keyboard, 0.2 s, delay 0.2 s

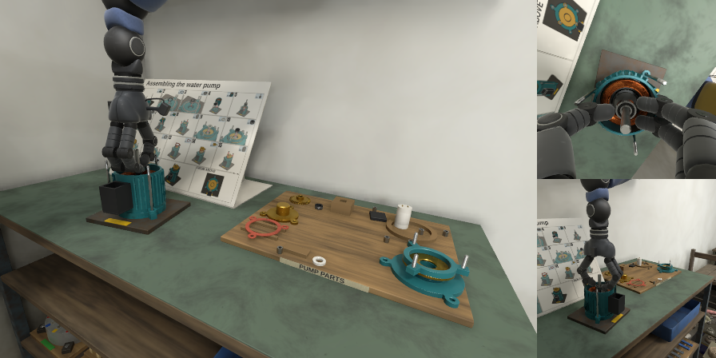R -304 184 617, 0 100 0, -6 0 -100, 30, tips 0 -29 158, 15 24 160, -15 24 160. Base. Camera 303, 1 30 95, 100 -4 0

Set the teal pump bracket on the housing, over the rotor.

> r4 z2
